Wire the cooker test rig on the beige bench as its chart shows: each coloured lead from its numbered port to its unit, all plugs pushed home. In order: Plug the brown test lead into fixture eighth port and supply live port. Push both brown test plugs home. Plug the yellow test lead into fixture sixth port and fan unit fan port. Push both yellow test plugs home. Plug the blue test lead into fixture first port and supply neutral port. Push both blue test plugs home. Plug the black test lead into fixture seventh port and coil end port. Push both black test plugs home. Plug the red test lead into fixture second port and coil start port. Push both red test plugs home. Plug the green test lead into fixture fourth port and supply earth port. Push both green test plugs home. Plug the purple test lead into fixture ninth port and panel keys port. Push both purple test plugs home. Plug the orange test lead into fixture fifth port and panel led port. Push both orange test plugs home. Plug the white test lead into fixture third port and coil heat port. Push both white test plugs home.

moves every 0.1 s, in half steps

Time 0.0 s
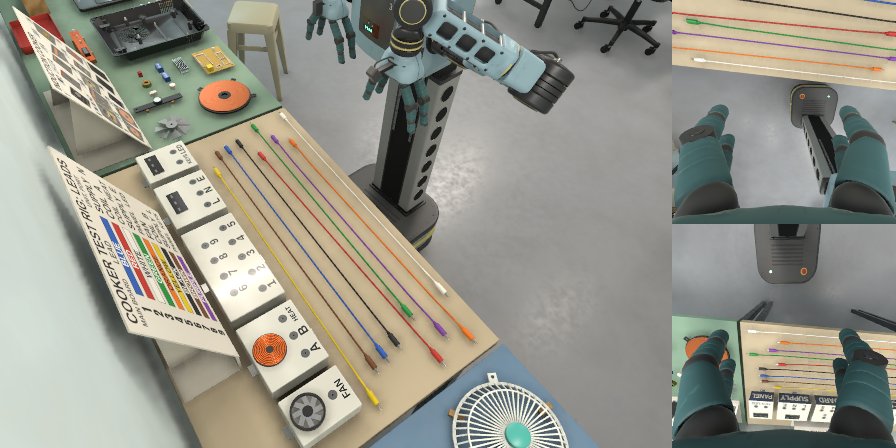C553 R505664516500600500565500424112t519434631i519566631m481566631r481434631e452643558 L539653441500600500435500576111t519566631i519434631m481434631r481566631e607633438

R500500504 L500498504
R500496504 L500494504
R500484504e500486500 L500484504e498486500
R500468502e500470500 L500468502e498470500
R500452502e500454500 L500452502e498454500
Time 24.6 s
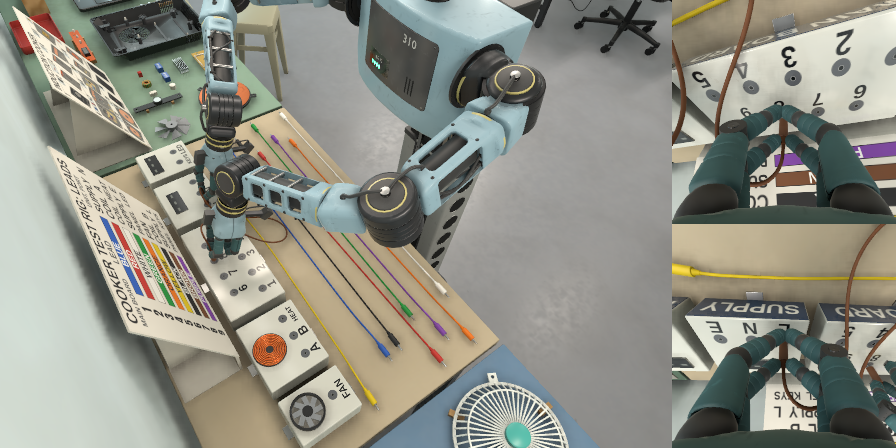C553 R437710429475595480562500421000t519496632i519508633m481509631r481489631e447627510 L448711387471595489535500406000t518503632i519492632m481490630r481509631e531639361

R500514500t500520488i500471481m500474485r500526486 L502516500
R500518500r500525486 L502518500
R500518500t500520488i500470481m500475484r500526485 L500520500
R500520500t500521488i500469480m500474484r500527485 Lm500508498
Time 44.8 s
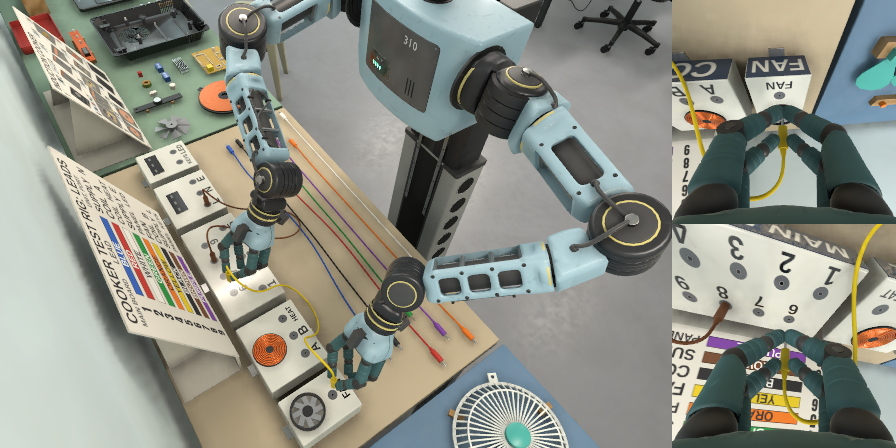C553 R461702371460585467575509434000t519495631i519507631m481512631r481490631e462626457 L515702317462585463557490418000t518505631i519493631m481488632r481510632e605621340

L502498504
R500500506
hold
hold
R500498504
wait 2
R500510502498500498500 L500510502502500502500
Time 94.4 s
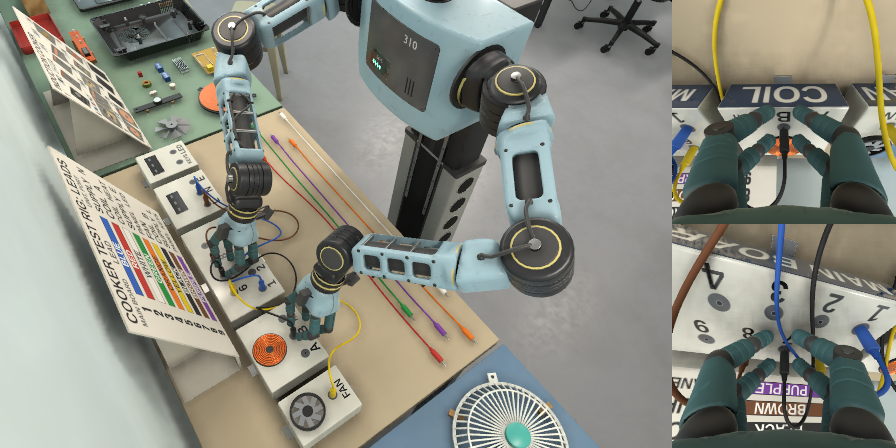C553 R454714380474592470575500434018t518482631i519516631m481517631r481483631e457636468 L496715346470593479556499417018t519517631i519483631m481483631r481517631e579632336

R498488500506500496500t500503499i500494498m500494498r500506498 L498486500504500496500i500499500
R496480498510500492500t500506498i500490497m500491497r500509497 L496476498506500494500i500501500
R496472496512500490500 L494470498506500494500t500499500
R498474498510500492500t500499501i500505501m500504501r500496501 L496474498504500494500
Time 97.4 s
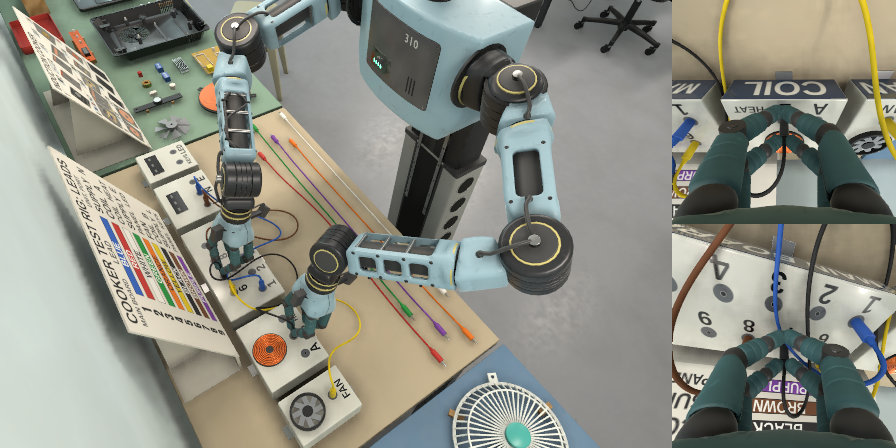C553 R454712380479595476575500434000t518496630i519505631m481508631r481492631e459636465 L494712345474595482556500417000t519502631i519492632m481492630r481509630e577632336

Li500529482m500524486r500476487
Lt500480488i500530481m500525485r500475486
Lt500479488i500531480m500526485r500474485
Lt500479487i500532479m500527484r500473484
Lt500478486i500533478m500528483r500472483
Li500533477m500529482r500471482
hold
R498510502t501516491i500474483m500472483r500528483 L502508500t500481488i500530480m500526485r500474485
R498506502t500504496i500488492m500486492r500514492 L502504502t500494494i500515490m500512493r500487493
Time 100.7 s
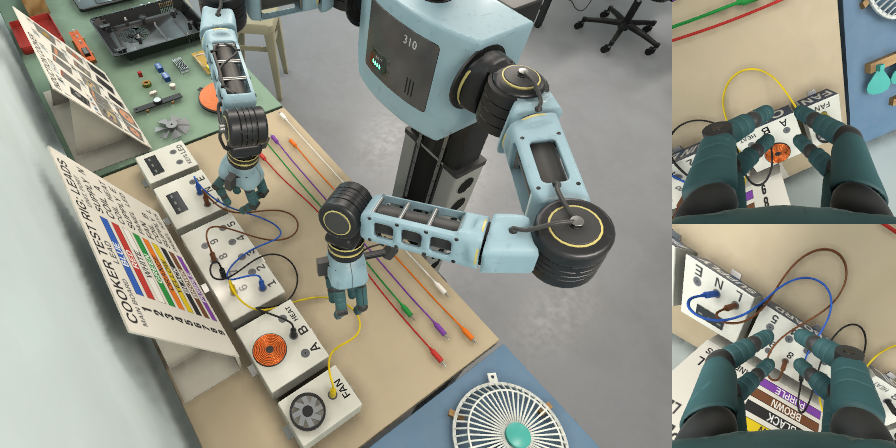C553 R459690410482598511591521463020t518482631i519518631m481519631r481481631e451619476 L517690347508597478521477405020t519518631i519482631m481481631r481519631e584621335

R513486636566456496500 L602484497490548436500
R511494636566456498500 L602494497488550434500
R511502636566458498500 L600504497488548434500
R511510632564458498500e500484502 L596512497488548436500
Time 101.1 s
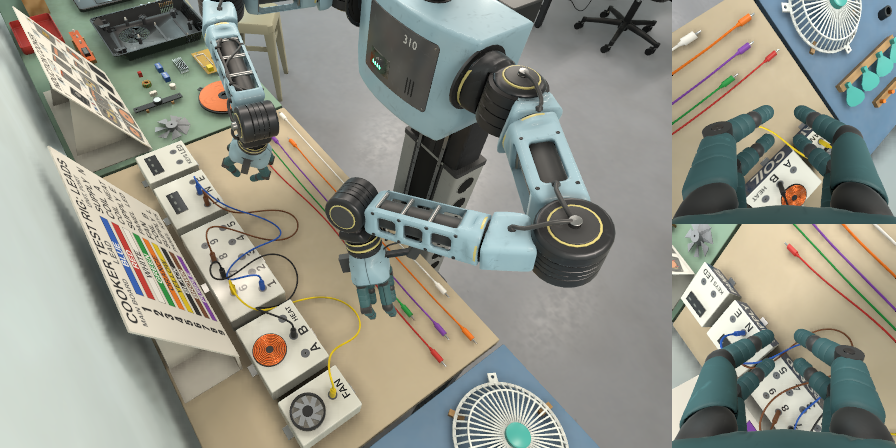C553 R461689431477589538596527495020t518482631i519518631m481519631r481481631e449617479 L534689346533589467486470406020t519518631i519482631m481481631r481519631e584621335

R513518632564458496500e504478492 L594522497488548436500
R511526630564456496500 L592532499488548436500
R511532628566456498500 L588542499488548436500
R511542622564456498500 L582552499490548436500
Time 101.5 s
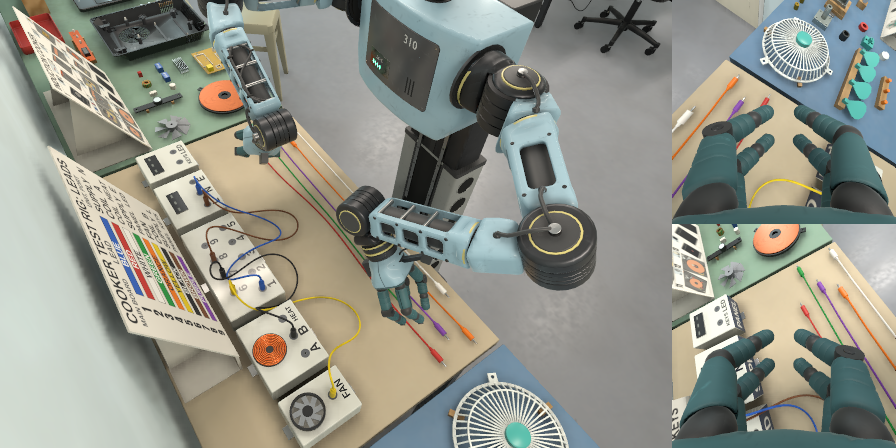C553 R462693452466573559594522526020t518482631i519518631m481519631r481481631e450615479 L548694345550572451452475416020t519518631i519482631m481481631r481519631e581624335

R511554616564458498500 L574560501490548436500e442530504
R511566606562460498500 L562568502490548440500e424534511
R511572594556462498500 L550572502490544446500e416540517
R509576576546468498500 L536572502492536454500
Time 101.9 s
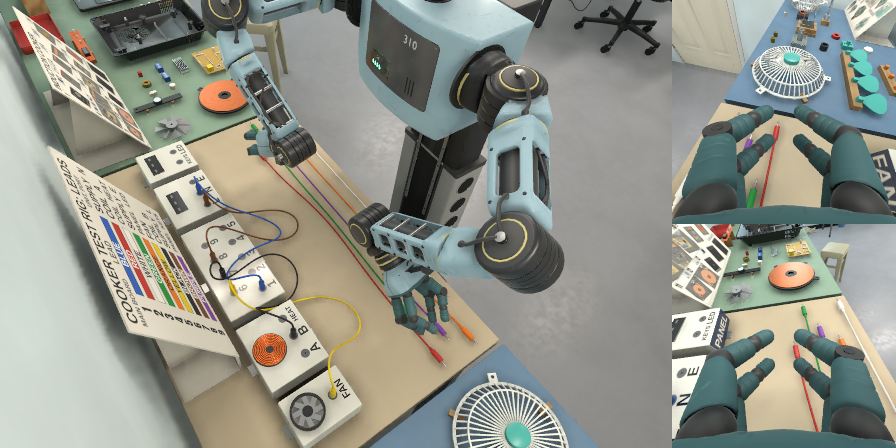C553 R463703468452551571585508551020t518482631i519518631m481519631r481481631e452623474 L558705344555551434427491432020t519518631i519482631m481481631r481519631e571630337

R508576556536474498500 L526566504494528466500
R506570540524484498500 L516558504496518478500
R504560526512490500500 L510548504
R504546514 L506536502500504496500
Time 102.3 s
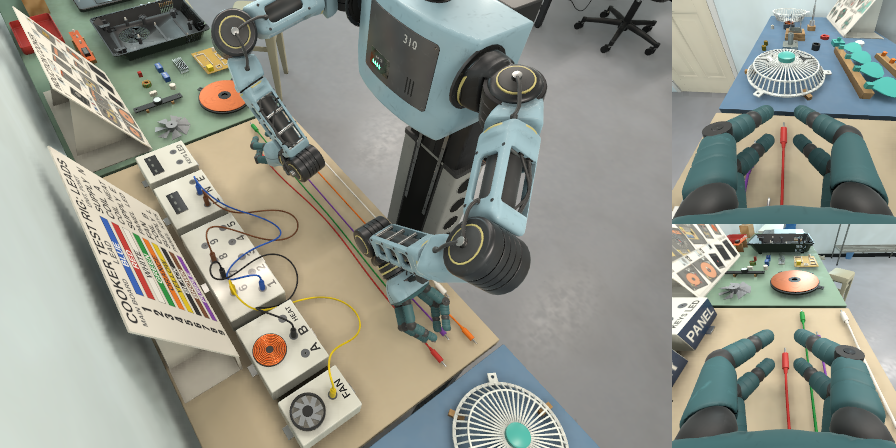C553 R463714474446542573580500560020t518482631i519518631m481519631r481481631e455634470 L561714344555542427420499440020t519518631i519482631m481481631r481519631e563637340

R502532508 L504526502
R502520504
hold
L500502502
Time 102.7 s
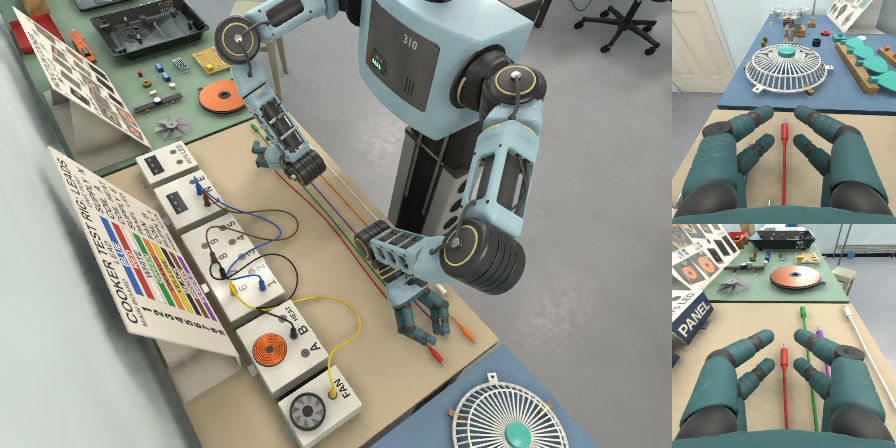C553 R463717475445542572580501560020t518482631i519518631m481519631r481481631e456637470 L561717344554542427420500440020t519518631i519482631m481481631r481519631e562639341

hold
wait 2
R504516500 L500514502500502500500
R506532496500498500500 L498530502
R504542498 L500540500
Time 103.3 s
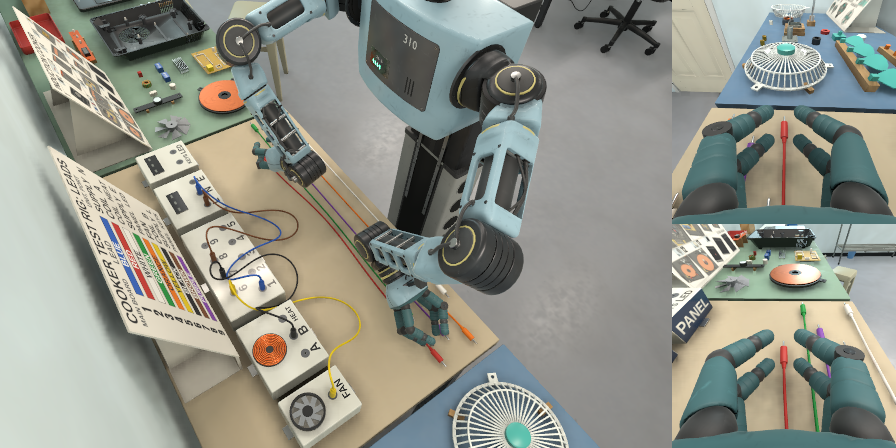C553 R464719475445542572580501560020t518482631i519518631m481519631r481481631e457638469 L561719344554542427420500440020t519518631i519482631m481481631r481519631e561640341

R498540504 L502540498500502500500
R494532510 L508530492
R490522518 L512522488
R488512520e496498506 L514512484
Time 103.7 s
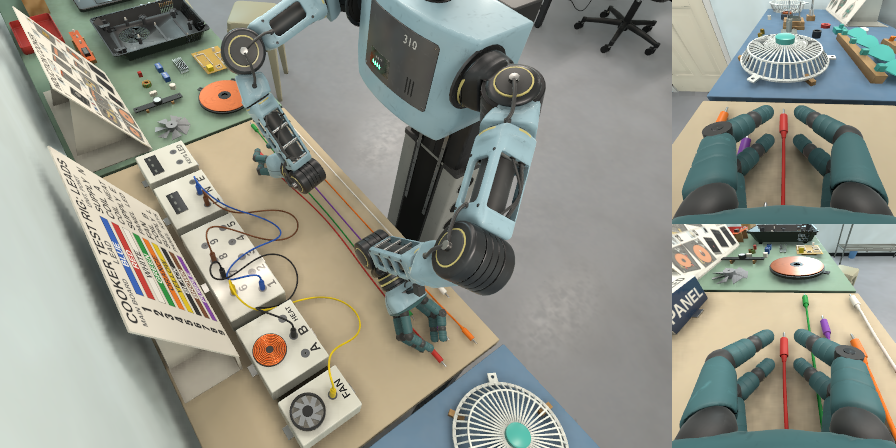C553 R463725475445542572579500561020t518482631i519518631m481519631r481481631e459642469 L561724343554542427419500441020t519518631i519482631m481481631r481519631e560643343

R486506522e492494508 L516508482
R484504522e492492508 L516504480
R486502522 L516502482
R490502516 L512500488
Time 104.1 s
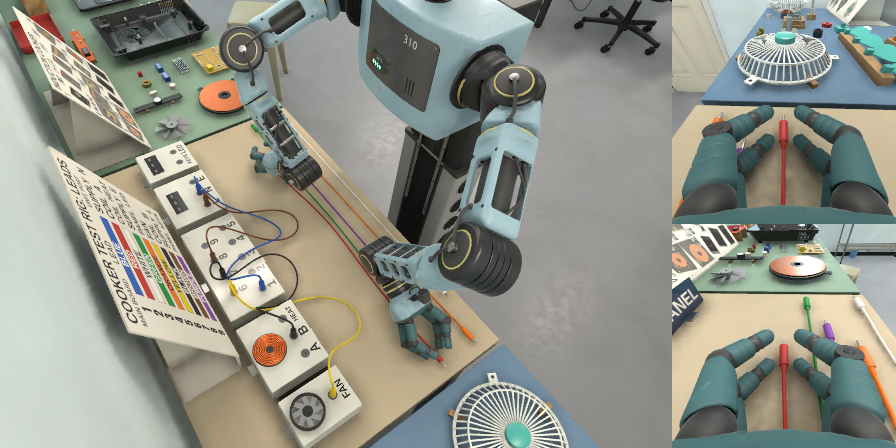C553 R461725479445542572579500561020t518482631i519518631m481518631r481481631e458641470 L564725339553542427419500441020t519518631i519482631m481481631r481518631e562642342

R494502512 L506500494
hold
hold
hold
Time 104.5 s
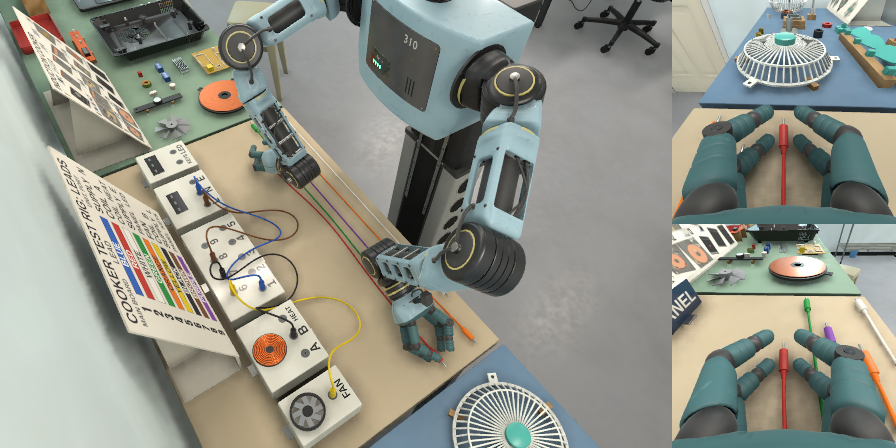C553 R460725480445542572579500561020t518482631i519518631m481518631r481482631e457641471 L564725339553542427419500441020t519518631i519482631m481482631r481518631e563642341

Lm500501500
Rt500505500i500495500m500496501r500505500 Lt500495500i500504500m500506500r500495500
hold
Rt500505500i500495500m500496500 Lt500495500i500504500r500495500
Rt500505500i500494500m500494500r500505500 Lt500495500i500504500m500506500r500495500
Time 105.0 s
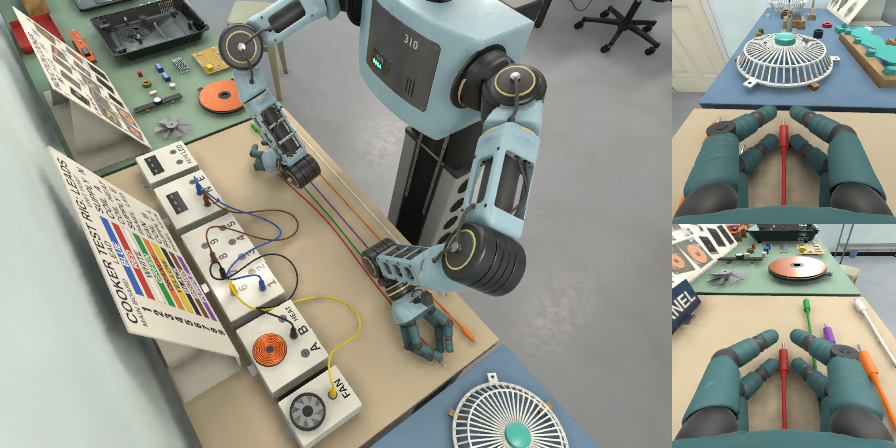C553 R460725480445542572579500561010t518487631i519513631m481516631r481486631e457641471 L565725339553542427419500441011t519513631i519485631m481485632r481514631e563642341

Rt500505500i500495500m500494500r500505500 Lt500495500i500504500m500506499r500495500
Rt500505500i500494500 Lt500495500i500504500m500506499r500495500
Rt500505500i500494500m500493499r500502500 Lt500495500i500504500m500502499r500499500
Rt500503500i500496500m500497499r500501500 Lt500495500i500504500
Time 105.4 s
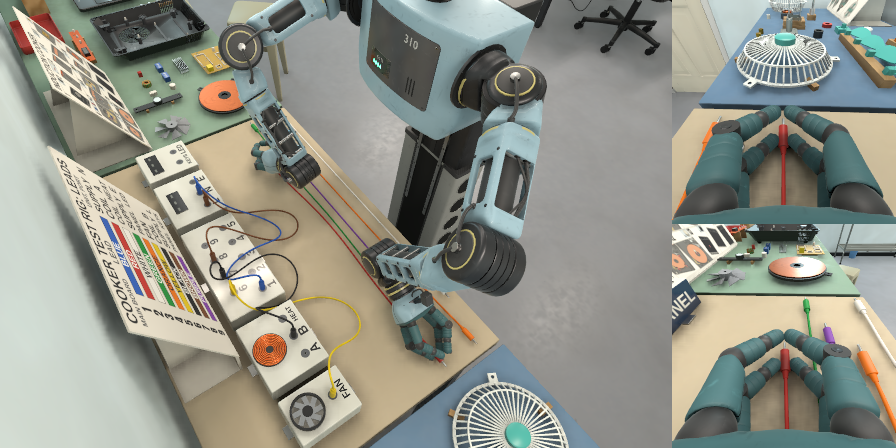C553 R460725480445542572579500561000t518493631i519507632m481514632r481489631e457641471 L564725338553542427419500441001t519507631i519490631m481487632r481512632e563642341

Rt500502499i500496498m500492497r500506498 Li500504500r500500499
Rt500502498i500495497m500491496r500507497 Li500504500
Rt500504498i500493496m500488496r500509497 Li500505500
R500496500 L500494504t500496498i500504498m500506498r500494498
R502490498 L498488504t500495497i500506497m500508497r500491497
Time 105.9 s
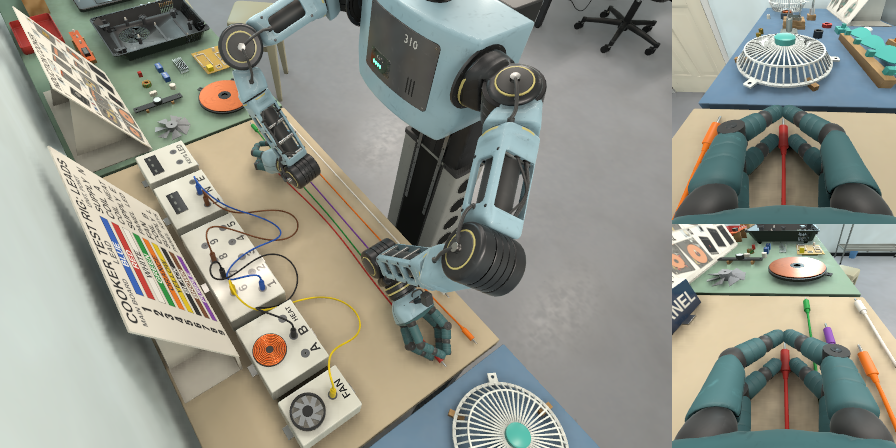C553 R460725480445542572579500561000t518494631i519506630m481513632r481490631e457641471 L564725338553542427419500441000t519505632i519492632m481487631r481512631e563642341

R502480498i500494498 L498476504t500494497m500508497
R504470500 L498468506t500495498i500506497m500508497
R504462500 L500462506
R504460500 L500460504
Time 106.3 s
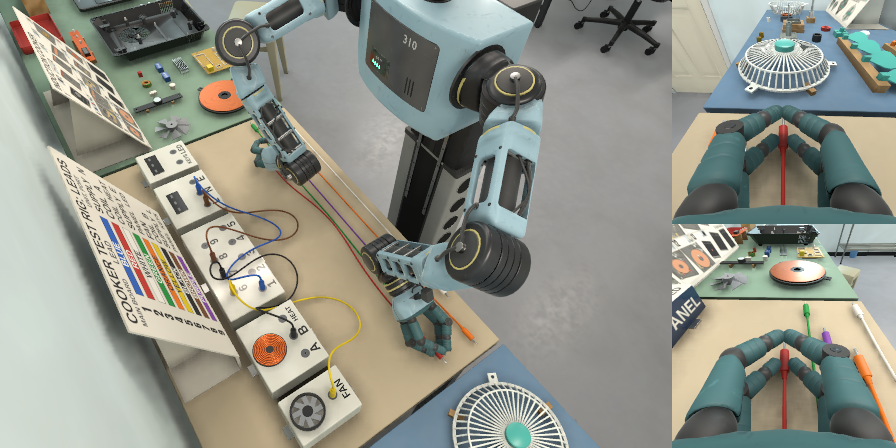C553 R460721479445542572579501561000t518494631i519506631m481512632r481489632e456638471 L564721339553542427419500441000t519504631i519492631m481488631r481511631e564639340

R502462500 L500462504
R502470500 L500468502
R502480500 L500478504
hold
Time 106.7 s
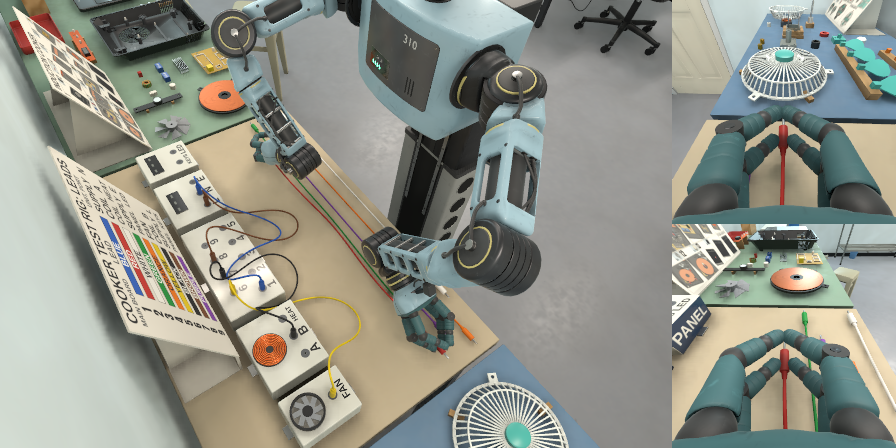C553 R460716479445542572579501561000t518494631i519506631m481512632r481489632e454634472 L564716339553543427419500441000t519504631i519492631m481488631r481511631e566636339

hold
R500498502
hold
hold
R520488514 L512488512
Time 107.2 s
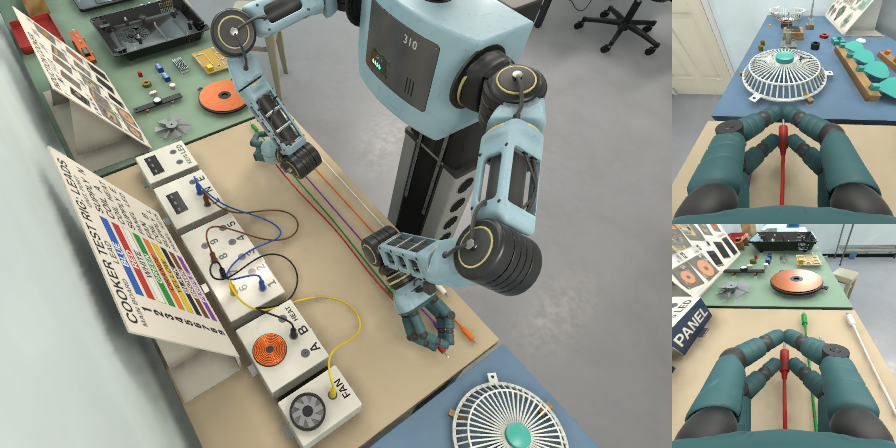C553 R461716479445542572579500561000t518494631i519506631m481512632r481489632e454634472 L564715339553542427419500441000t519504631i519492631m481488631r481511631e566636339

R544474528 L524474522
R568462539 L538460534e518484492
R578454545 L544454540e510476492
R558456534 L534458530e500474494
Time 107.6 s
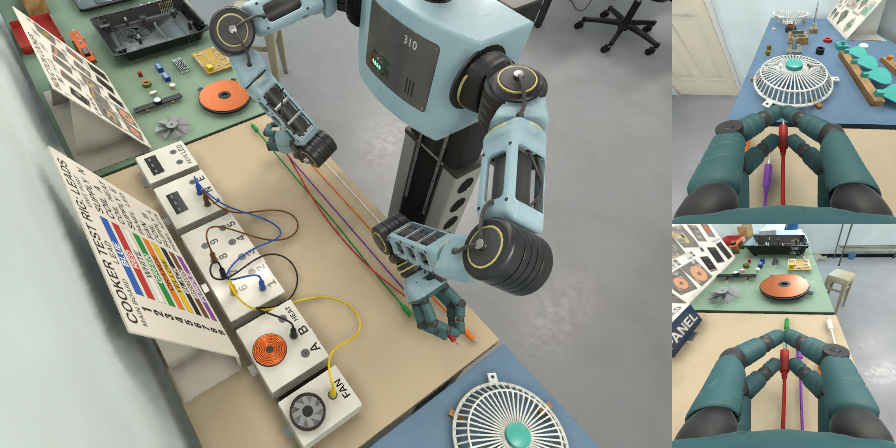C553 R471710484444543571579501561000t518494631i519506631m481512632r481489632e454634473 L569710344553543427419500441000t519504631i519492631m481488631r481511631e569634338

R530462518 L516466516e496476496
R502458498500504500500 L498466504500498500500e498474496
R490450484496506500500e492444496 L486458496500496504500e506466494
R484436468486510500500e490416496 L478446490502490514500e526450490
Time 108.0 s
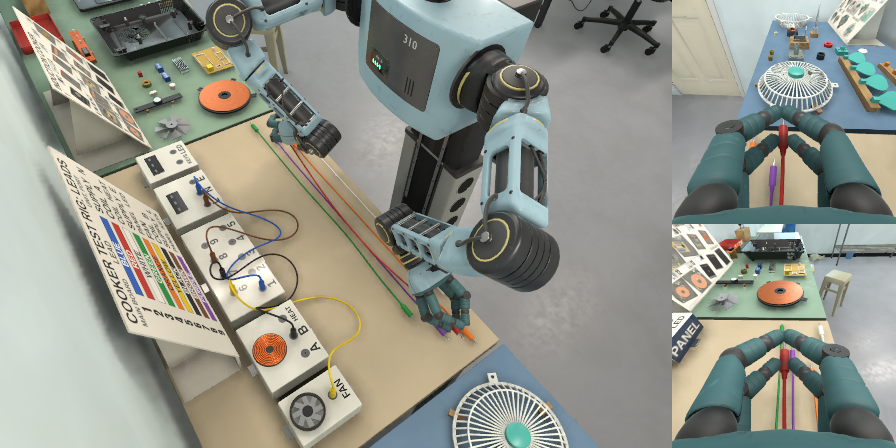C553 R471703484446544572580501560000t518494631i519506631m481512632r481489632e453630474 L569704345553544427420499441000t519504631i519492631m481488631r481511631e569630337

R484424452474514502500 L472436488504482526500
R485418430460522502500 L462426486506474540500
R487416412450530502500 L452422486508466552500
R491424396440534502500 L440422486508462560500
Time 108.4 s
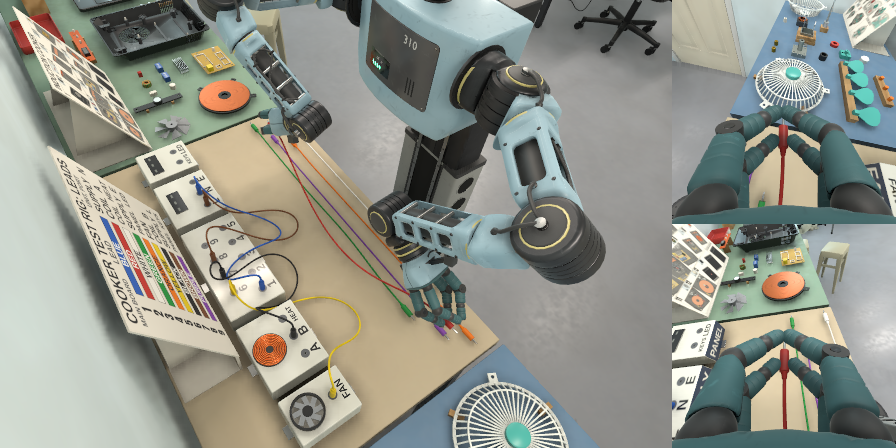C553 R470691472454558567587514548000t518494631i519506631m481512632r481489632e450615477 L563693343552558437431485429000t519504631i519492631m481488631r481511631e580620335

R493432386436536502500 L432426489510458566500
R499444378432538505500 L424434491511458568500
R503454372432538505500e502466512 L418444493511458568500
R507466368430540503500e506474500 L412454495511456568500
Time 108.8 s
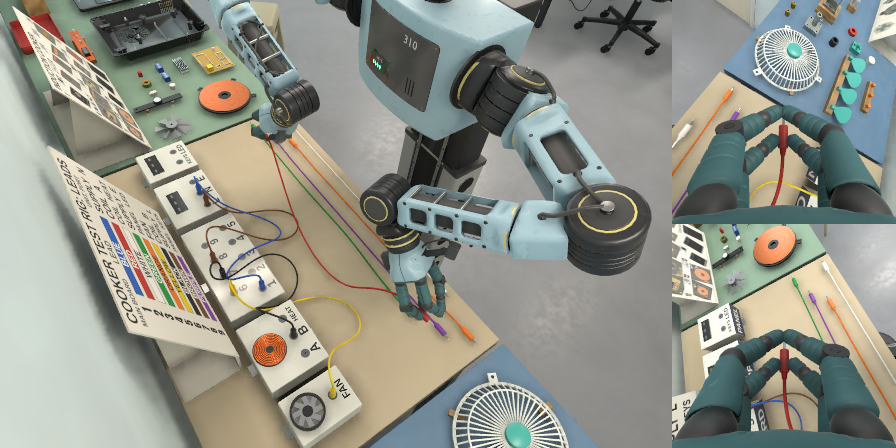C553 R470682453465579550594528521000t518494631i519506631m481512632r481489632e450606482 L550683341540578452458469415000t519504631i519492631m481488631r481511631e593615336

R507474364430540503500 L406464495511456568500
R509484362430540503500 L402476499511456570500
R509494360430538503500 L398488499511456570500
R511504358428538503500e502524480 L396502501511456570500
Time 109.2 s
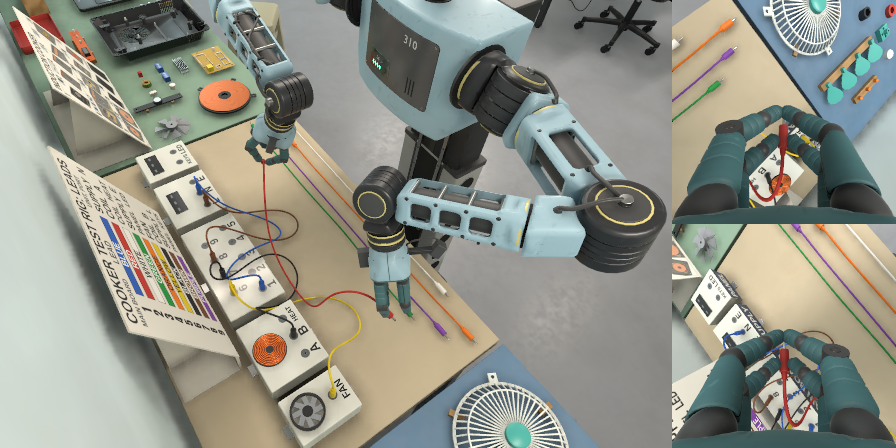C553 R471680430472593525594532489000t518494631i519506631m481512632r481489632e451605480 L534680341518592464493465407000t519504631i519492631m481488631r481511631e596614337

R511514358428538503500 L394516499513458570500
R509526358428538503500 L396530499513458572500
R505536360428538503500 L400544497513458572500
R501548366428538503500 L408556497513458572500e496516500
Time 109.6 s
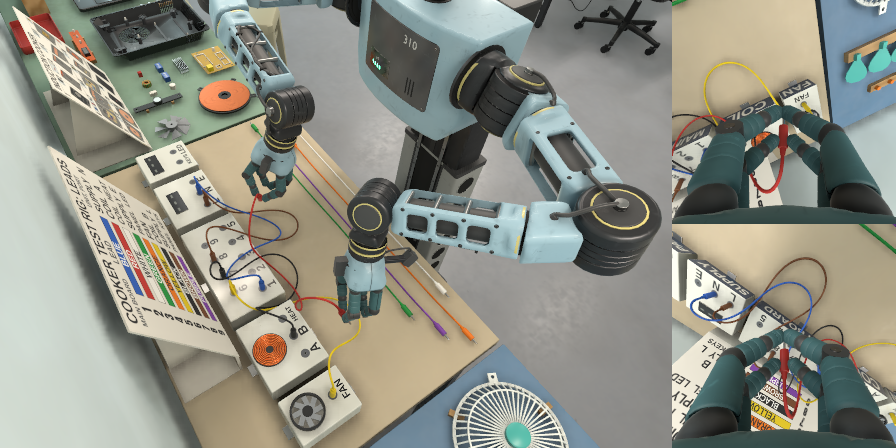C553 R473685406472596495588524459000t518494631i519506631m481512632r481489632e452610474 L517685340489595471528475407000t519504631i519492631m481488631r481511631e595615337

R499558376430538503500 L418564495513458570500
R493566396436534502500 L434566494510462564500
R489568416444530502500 L448564496510468556500
R488564440456520502500e508546488 L462558496506476542500e496532500
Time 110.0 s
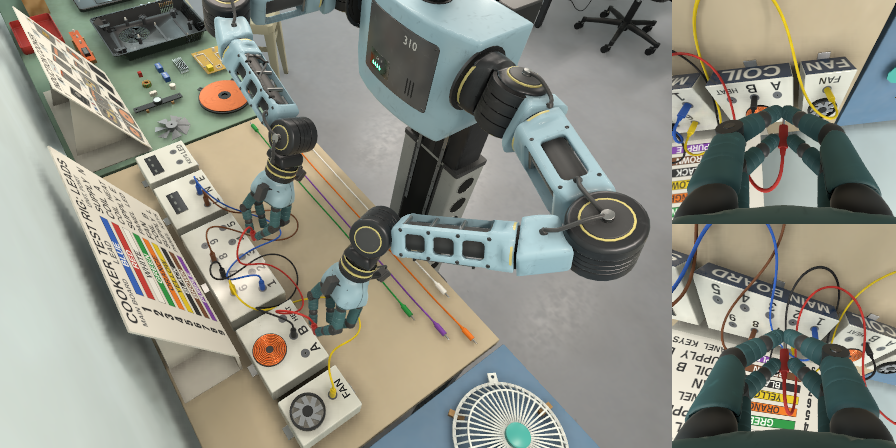C553 R471695389467590470578508438000t518494631i519506631m481511632r481489632e454619469 L505695338465589471552493415000t519504631i519492631m481488631r481511631e594618336

R486558458468514502500e508546490 L472550498504484530500
R488546476e506534494 L482538498
R490534486 L490528500
R494520496 L494516500
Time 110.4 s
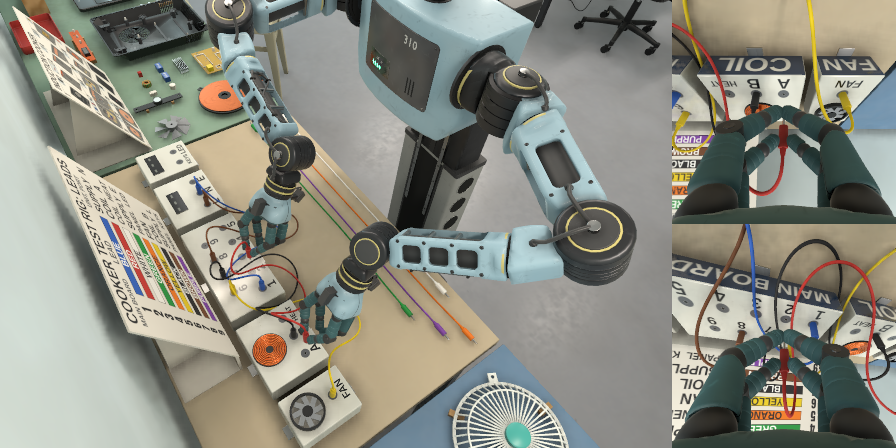C553 R469702384465586463575502434000t518494631i519506631m481511632r481489632e455625467 L502701337458586470557499418000t519504631i519492631m481488631r481511631e593622336

hold
R500504502498500500500
hold
hold
hold
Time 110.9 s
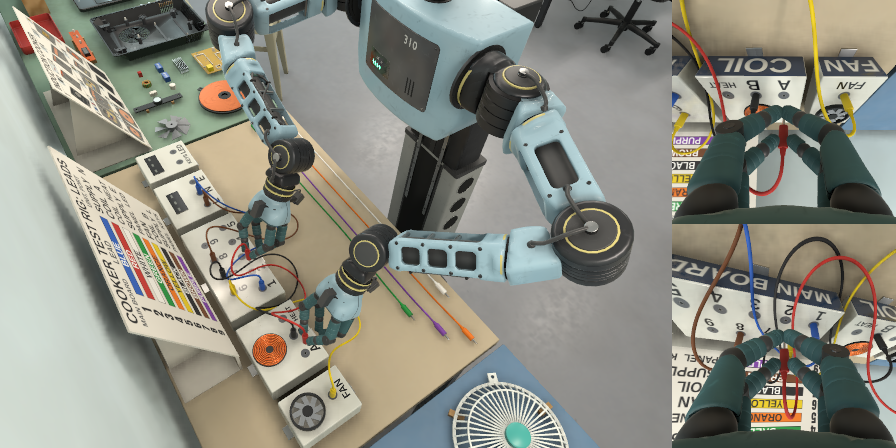C553 R469702384465586462575501434000t518494631i519506631m481511632r481489632e455626467 L502702337458585470557499418000t519504631i519492631m481488631r481511631e592623336

R500510502 L500510502500500502500
R502522502 L500522502
R502532502 L502532502500500504500
R502534500498500502500 L502536500500500504500e494524502
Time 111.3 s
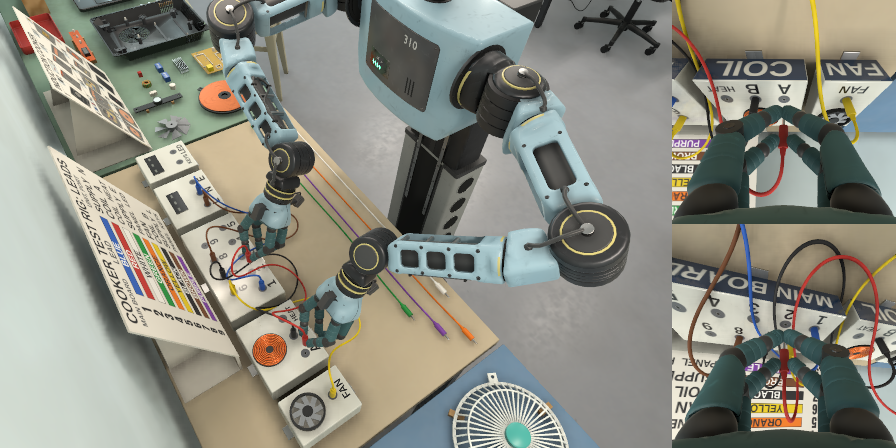C553 R469705384465586462575501434000t518494631i519506631m481511632r481489632e456627467 L502705337457585470557500418000t519504631i519492631m481488631r481511631e592624336

R502536500 L502538502500500506500
R502534500 L502536502
R500524502 L502526502500500504500
hold
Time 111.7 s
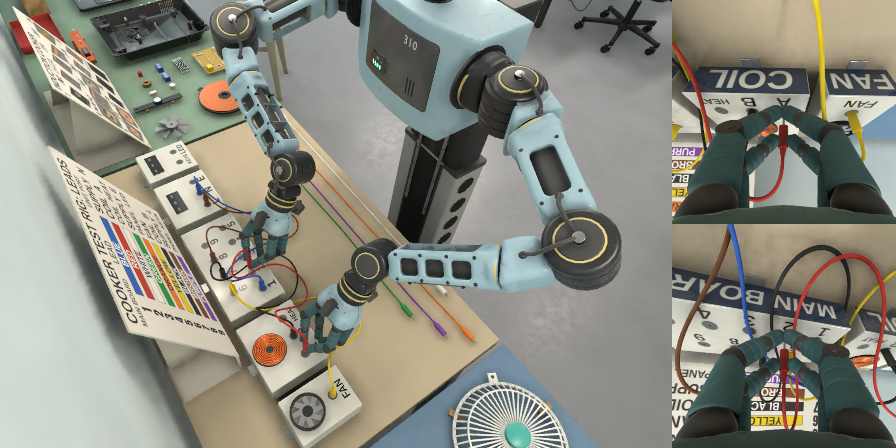C553 R469711383465585462575502434000t518494631i519506631m481511632r481489632e457631466 L502711337455584470557501418000t519504631i519492631m481488631r481511631e591627336

hold
hold
hold
R502500502502502498500 L500500504
R502502502504502498500 L498502504
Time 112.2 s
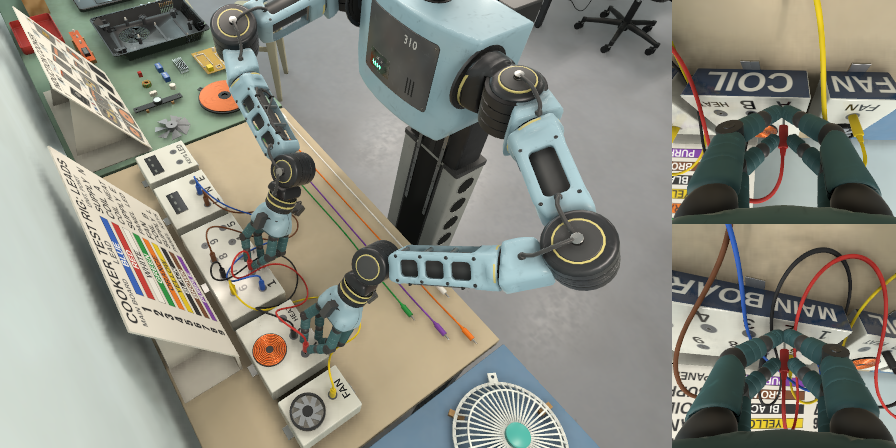C553 R469711383465585462575501434000t518494631i519506631m481511632r481489632e457631466 L502712337454584470557502418000t519504631i519492631m481488631r481511631e591627337

R502504502 L498504504
R500508502 L500506502e498512502
R500508504 L500508502e502514502
R500510504 L502510502e502514502
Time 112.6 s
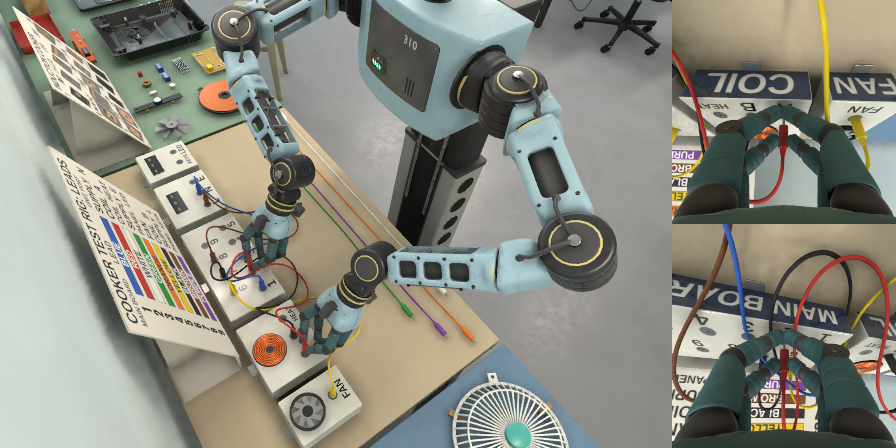C553 R469713383465586463575502433000t518494631i519506631m481511632r481489632e458632465 L501713337454584470557502418000t519504631i519492631m481488631r481511631e591628337

hold
hold
hold
hold
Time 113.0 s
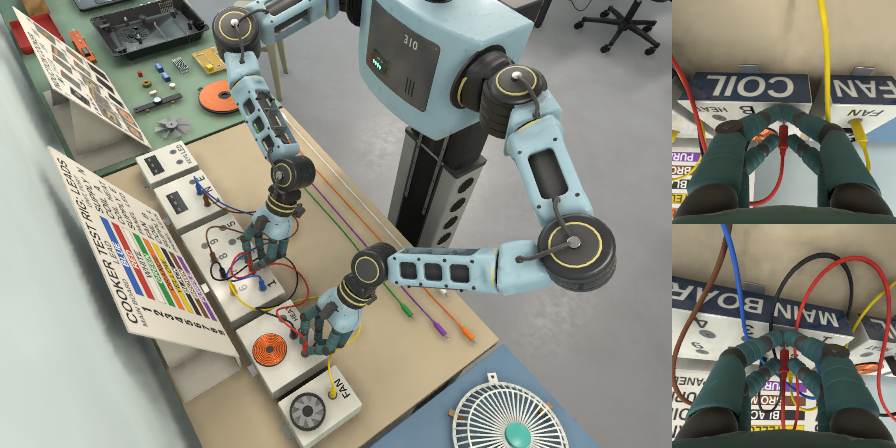C553 R469713383465586463575502433000t518494631i519506631m481511632r481489632e458632465 L502713337454584470557502418000t519504631i519492631m481488631r481511631e591629337

R500502502504500496500t500505498i500492496m500489496r500511496 L500502502502500494500t500494497i500508496m500510496r500491496
R500504502508500492500 L500502502506500488500i500509496
R500504502512500490500m500489495 L500502502510500484500r500490496
R500504502512500488500i500492496r500511495 L500502502512500482500
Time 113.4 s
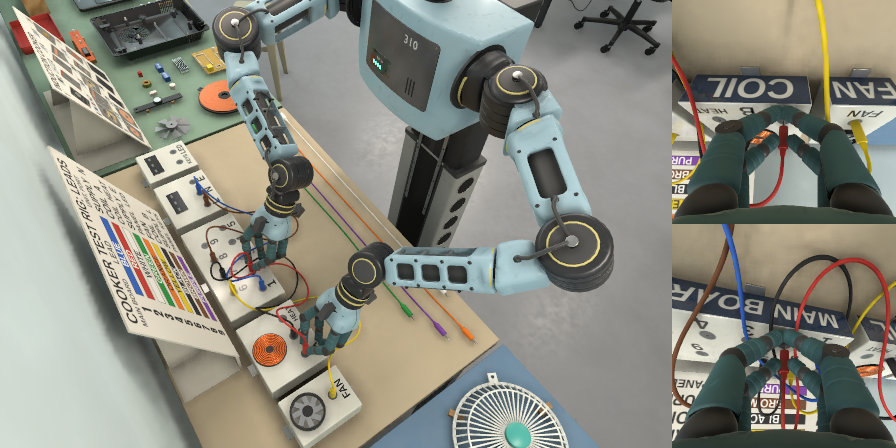C553 R469714384467588466575502434000t518494631i519506631m481511632r481489632e458632465 L502714337458586472557501418000t518503631i519492631m481488631r481510631e590629337

R500504502512500488500 L500502500512500482500
R500504500512500490500 L498502502512500484500
Rm500489496 L500502502510500488500
Rr500511496
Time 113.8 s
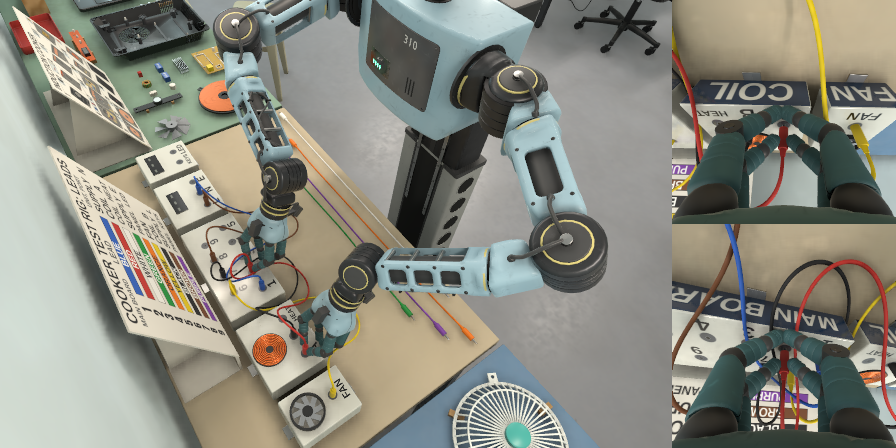C553 R469714383472592472575502434000t518494631i519506631m481511631r481489631e459632464 L502714337465591478557502418000t518503631i519492631m481488631r481510631e587628336

L500502502
hold
R500502502500500498500
hold
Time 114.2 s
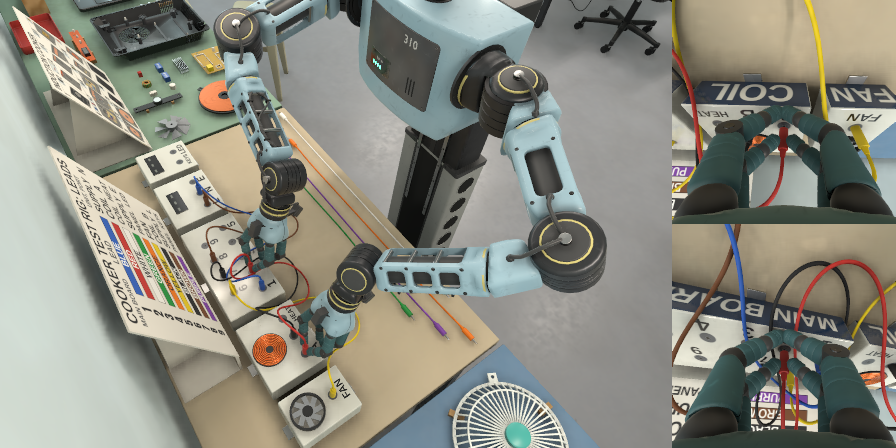C553 R469714383473592472575502434000t518494631i519506631m481511631r481489631e459632464 L502714337467592479557502418000t518503631i519492631m481488631r481510631e587628336

hold
hold
Rt500504498i500494497m500491496r500510496 Lt500496498i500507497m500508497r500492497
Rt500498499i500501499m500497498r500504498 Lt500503500i500501499m500503499r500498499
Rt500492500i500508500m500503499r500497499 Lt500511500i500494500m500497500r500504500
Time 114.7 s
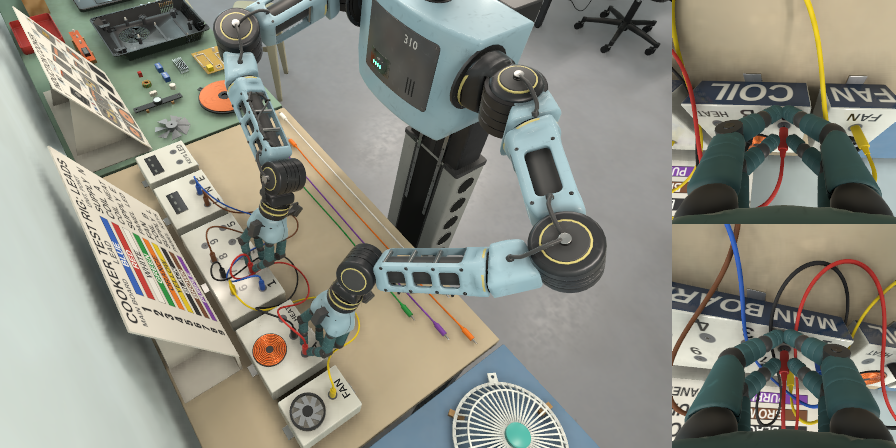C553 R469714383473592472575502434000t518493630i519507630m481512631r481489631e459632464 L502714337467592479557502418000t518506631i519492631m481488631r481511631e587628336

Rt500490501i500510501m500505500r500494500 Lt500512500i500492500m500495500r500506500
Ri500509501m500506500r500494500 Lm500495500r500507500
Lt500507501r500504501
Rt500496501m500502500r500498500
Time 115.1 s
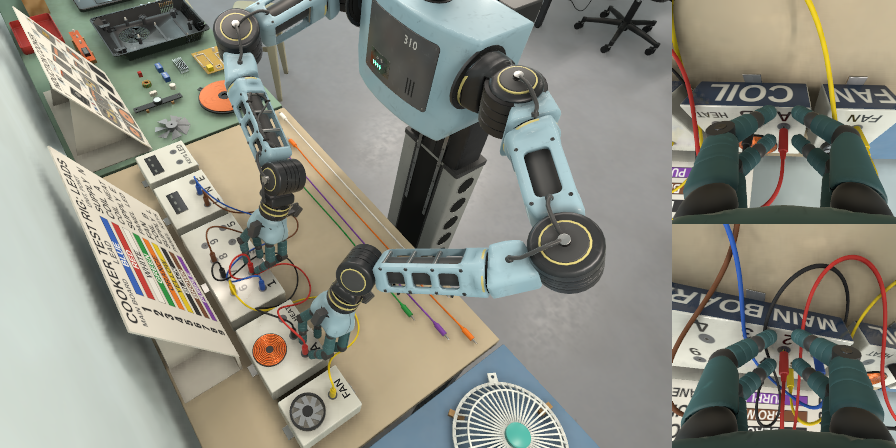C553 R469714383473592472575502434015t518485631i519516631m481517631r481483631e459632464 L502714337467592479557502418016t518516631i519484631m481483631r481517631e587628336

Rt500496501 Lt500504501
R498496502502500498500 L498494500500500498500
R496488500504500496500 L496486500502500494500
R496480498506500492500 L494478500504500490500
R496472498508498490500t500500499e500482494 L494472500504500486500t500499500
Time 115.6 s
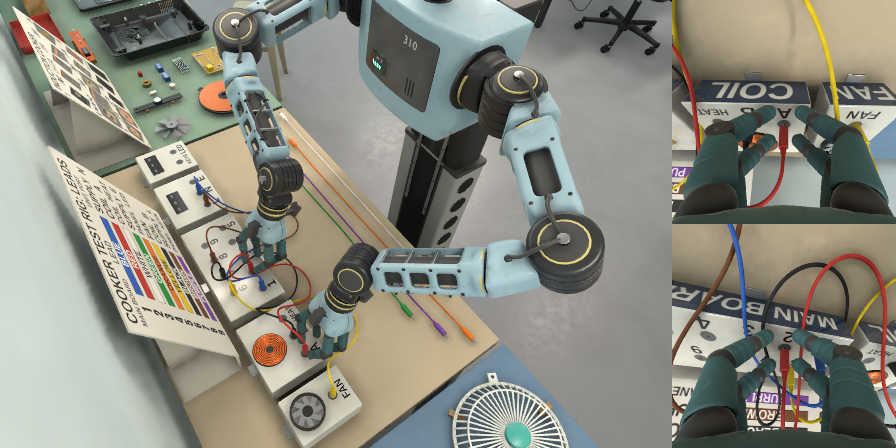C553 R469713383475593474575502434019t518482632i519517631m481517631r481483631e459632464 L501713337469593480557501418019t518519631i519484631m481483631r481517632e586628336

R496474498506498490500t500501500 L496474500504500488500t500498500
L498482502
Rt500501500 L498490502
hold
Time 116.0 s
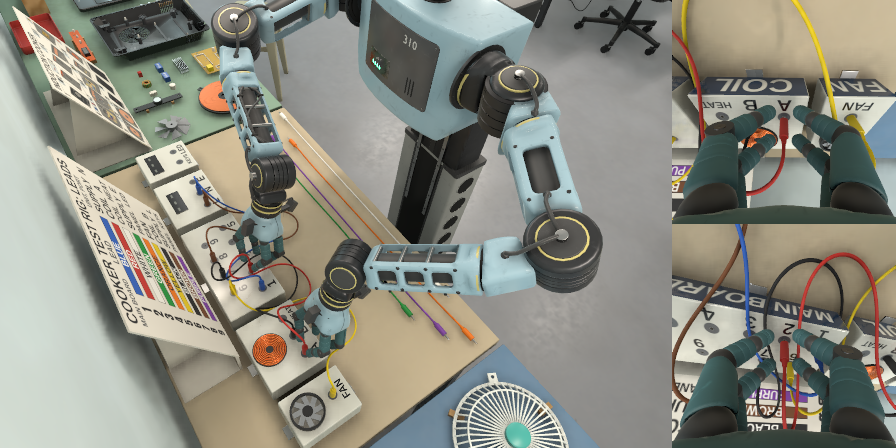C553 R468710383479595477575500434018t518483631i519517631m481517631r481483631e458630464 L501710336474595482557500418017t518517631i519484631m481483631r481517632e584627336

hold
hold
Rt500505500i500494500m500495500r500505500 Lt500494500i500504500m500505500r500494500
hold
Rt500505500m500495500r500505500 Lt500494499i500504500m500505500r500494499
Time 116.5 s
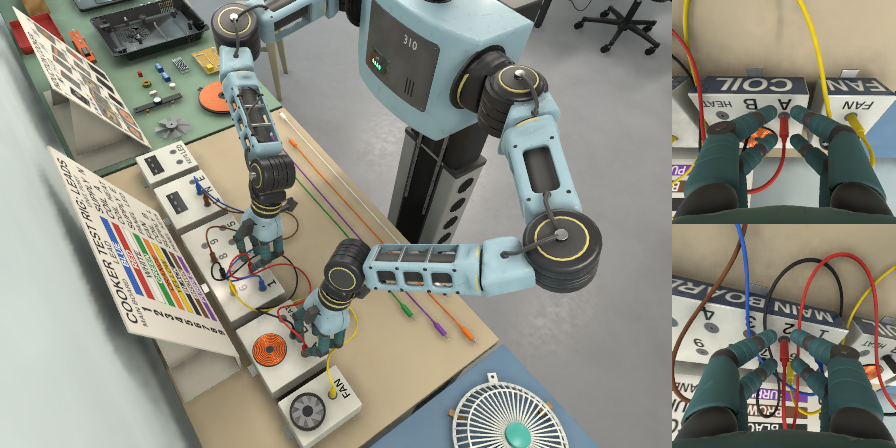C553 R468710382479595477575500434010t518487631i519513631m481514631r481486631e458629464 L501710336474595482557500418010t518513631i519486631m481486631r481514632e584626336

Rt500505500i500494500m500495500r500505500 Lt500494499i500504500m500505500r500494499
Rt500505500i500494500m500495500r500505500 Lt500495500i500504500m500505500r500494500
Rt500505500i500494500m500495500r500505500 Lt500496500i500504500m500505500r500495500
Ri500497500m500499500r500501500 Lt500496500i500504500m500501500r500501500
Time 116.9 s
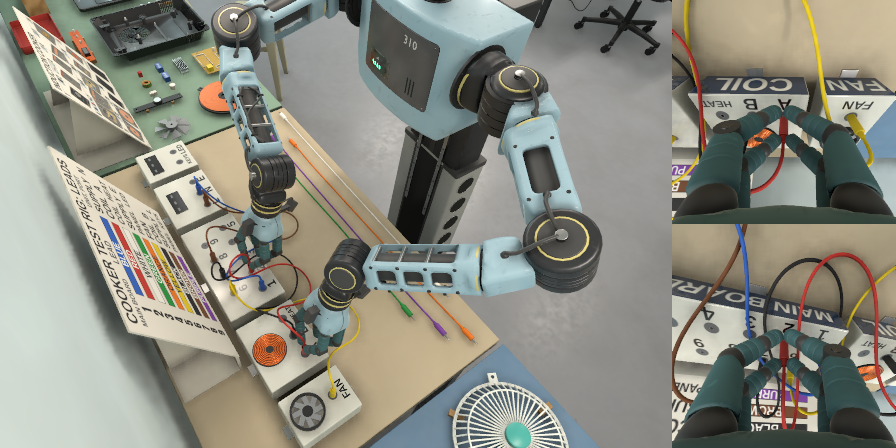C553 R468710382479595477575500434000t518492631i519507631m481510631r481490632e458629464 L501710336474595482557500418000t518507631i519490631m481489632r481509632e584626336

Rt500505497i500492496m500492496r500509496 Lt500495500i500504500m500500499r500501499
Rt500513493i500480489m500479489r500521489 Li500505500m500500499
Rt500520488i500470480m500470481r500531481 Lt500495500i500505500
R502500504t500520489i500470479m500468480r500532480 L502500502i500507499
